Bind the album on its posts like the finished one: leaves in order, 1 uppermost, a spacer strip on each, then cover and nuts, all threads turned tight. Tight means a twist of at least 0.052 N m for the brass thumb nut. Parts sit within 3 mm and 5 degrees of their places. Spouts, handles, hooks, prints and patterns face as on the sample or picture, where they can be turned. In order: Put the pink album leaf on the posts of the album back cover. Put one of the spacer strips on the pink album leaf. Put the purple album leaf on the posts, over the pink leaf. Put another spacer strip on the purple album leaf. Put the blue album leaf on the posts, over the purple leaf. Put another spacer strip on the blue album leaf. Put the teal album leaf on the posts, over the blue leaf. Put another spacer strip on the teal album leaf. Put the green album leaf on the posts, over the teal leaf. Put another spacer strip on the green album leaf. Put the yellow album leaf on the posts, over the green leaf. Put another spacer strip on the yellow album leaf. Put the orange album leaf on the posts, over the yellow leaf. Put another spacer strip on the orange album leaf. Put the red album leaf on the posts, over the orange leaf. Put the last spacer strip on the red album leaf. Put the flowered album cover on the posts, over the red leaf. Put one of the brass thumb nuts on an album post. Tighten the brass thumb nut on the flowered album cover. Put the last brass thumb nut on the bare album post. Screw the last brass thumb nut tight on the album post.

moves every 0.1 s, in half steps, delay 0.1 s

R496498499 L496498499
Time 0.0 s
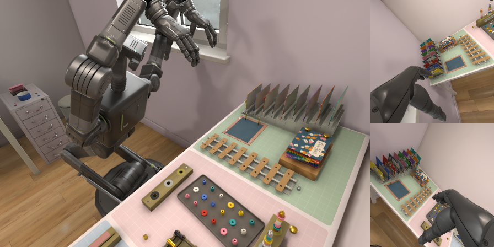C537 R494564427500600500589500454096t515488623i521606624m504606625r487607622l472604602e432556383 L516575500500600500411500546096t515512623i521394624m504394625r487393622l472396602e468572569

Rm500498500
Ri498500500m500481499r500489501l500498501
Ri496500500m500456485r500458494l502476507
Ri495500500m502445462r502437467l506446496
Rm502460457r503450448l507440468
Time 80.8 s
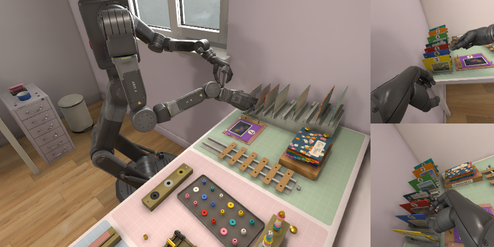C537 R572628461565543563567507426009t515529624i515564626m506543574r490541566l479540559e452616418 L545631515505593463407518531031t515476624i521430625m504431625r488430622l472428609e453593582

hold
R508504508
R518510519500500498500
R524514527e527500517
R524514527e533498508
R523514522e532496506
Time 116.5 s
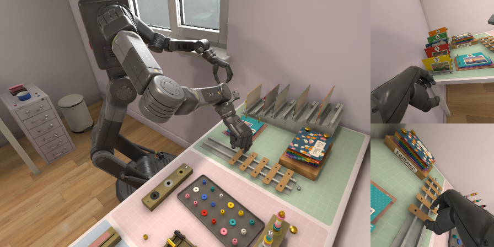C537 R545646399492598484574495433017t515524625i515569626m506544574r490541566l479539559e482568369 L545631515505593463407518531031t515476624i521430625m504431625r488430622l472428609e453593582

R498532501
R498542501
R498538501
R498522501
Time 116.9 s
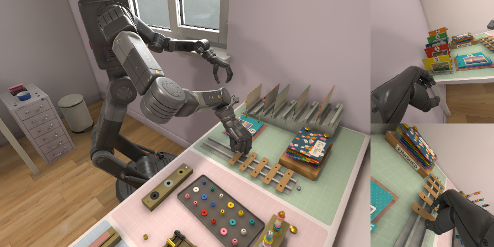C537 R545651399492598484574495433017t515524625i515569626m506544574r490541566l479539559e482570370 L545631515505593463407518531031t515476624i521430625m504431625r488430622l472428609e453593582

R498506501
hold
Rt500504500i499497500
Rt500506500i499495500
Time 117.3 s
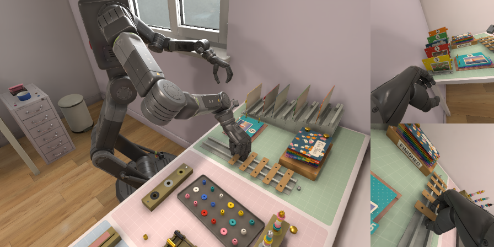C537 R545654398492598484574495433017t515524625i515569626m506544574r490541566l479539559e482572371 L545631515505593463407518531031t515476624i521430625m504431625r488430622l472428609e453593582

Rt500503500i500497500
Rt500503499i500497499m500500499r500500499l500500499
Rt500502500i500498500m500499500r500499500l500499500
Ri500497500m500500499
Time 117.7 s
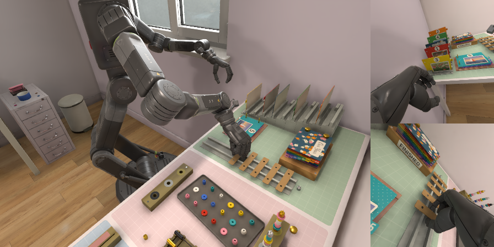C537 R545654398492598484574495433010t515529624i515565625m506544574r490541566l479539559e482572371 L545631515505593463407518531031t515476624i521430625m504431625r488430622l472428609e453593582

Rt500501500m500500499r500500499l500500499
Rt500502499i500497499m500500498
hold
Rr500500499
R498486501
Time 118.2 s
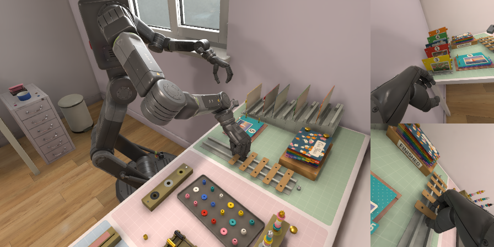C537 R545654398492598484574495433009t515529624i515564625m506543572r490540565l478539558e482572371 L545631515505593463407518531031t515476624i521430625m504431625r488430622l472428609e453593582

R500464502t500503500
R500444506500496498500
R503436513500490498500
R508446525500480498500
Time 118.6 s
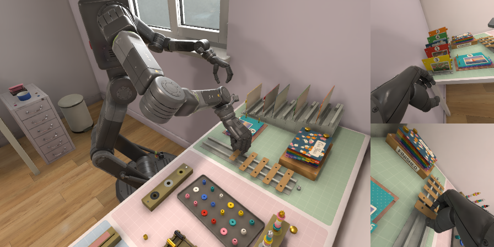C537 R545647399493598484575495434009t515529625i515564625m506543572r490540564l478539558e482569369 L545631515505593463407518531031t515476624i521430625m504431625r488430622l472428609e453593582

R513466536499468496500
R518484550500458494500
R522492559500448494500
R524492566500442494500
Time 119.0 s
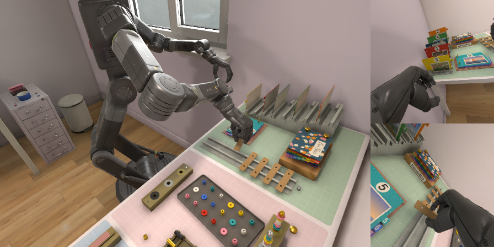C537 R548641407500598483588492453009t515529625i515564625m506543572r490540564l478539558e482566368 L545631515505593463407518531031t515476624i521430625m504431625r488430622l472428609e453593582

R525492570500440492500
R527492573502438492500
R527494573502436492500e510494502
R528494569502438492500e512492503
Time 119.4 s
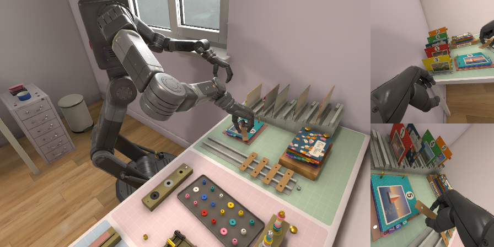C537 R554640421511598485599488494009t515529625i515564625m506543572r490540564l478539558e483566368 L545631515505593463407518531031t515476624i521430625m504431625r488430622l472428609e453593582

R528492569502438490500
R527492571502438492500
R528494569500440492500
R527494565502444492500
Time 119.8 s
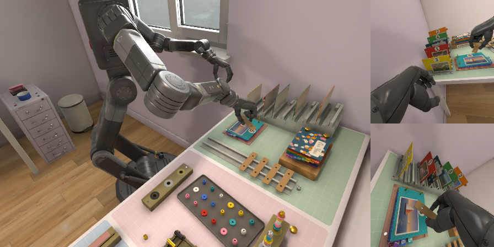C537 R561639435521597493592483536009t515529625i515564625m506543572r490540564l478539558e485566370 L545631515505593463407518531031t515476624i521430625m504431625r488430622l472428609e453593582

R526494558502448492500
R527498554501456494500
R532506552501466496500
R535512548501476496500
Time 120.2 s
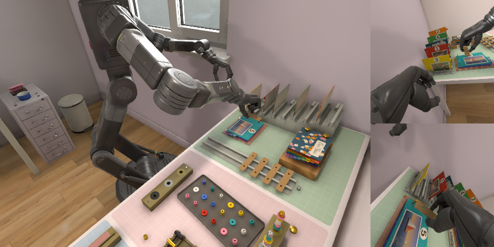C537 R567639447527596502573479564009t515529625i515564625m506543572r490540564l478539558e491566374 L545631515505593463407518531031t515476624i521430625m504431625r488430622l472428609e453593582

R533514541501484496500
R522510528500490498500
R511502515
R501498504
